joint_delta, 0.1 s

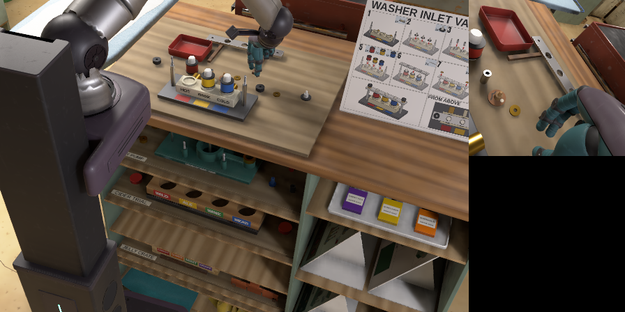R joints 21 65 -15 82 -96 -42 58, 595 -200 954, 0 0 -100, 89 45 0, 18, tips 15 31 125, 24 63 126, 6 64 126, -10 40 66, -21 39 58. Torso joints 882. Base. Camera -692 -507 1856, 70 20 -68, 29 -96 3

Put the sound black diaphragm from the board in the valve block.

R559551461395450427540499t500500500i500500500m500500500r500500500l500500501 B500500500
